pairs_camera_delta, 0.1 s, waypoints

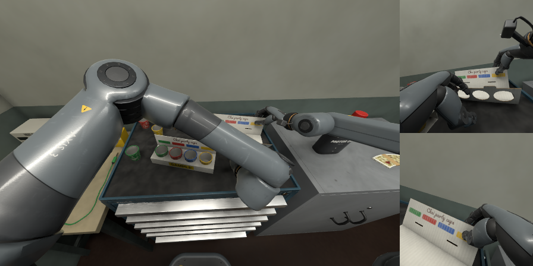R 266 -48 620, -41 39 82, 4 -90 44, 0, tips 18 50 121, 25 66 124, 6 59 124, -13 57 120. L 160 71 519, 32 20 93, 41 85 -32, 26, tips 17 -17 123, 26 -75 125, 6 -43 74, -13 -40 67. Camera 464, 0 -73 -69

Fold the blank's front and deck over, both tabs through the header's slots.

R: position x=+0 y=+3 z=+3 rotation rx=-0.3 ry=+0.0 rz=-0.1 thumb thumb_x=-2 thumb_y=+5 thumb_z=-2 index index_x=-1 index_y=-8 index_z=-2 middle middle_x=+0 middle_y=-7 middle_z=-3 ring ring_x=+0 ring_y=+0 ring_z=+0 | L: position x=+0 y=-14 z=+15 rotation rx=+6.0 ry=+0.3 rz=-1.8 grip=+1 thumb thumb_x=+0 thumb_y=+0 thumb_z=+0 index index_x=+0 index_y=+0 index_z=+0 middle middle_x=+0 middle_y=+0 middle_z=-1 ring ring_x=+0 ring_y=+0 ring_z=-1
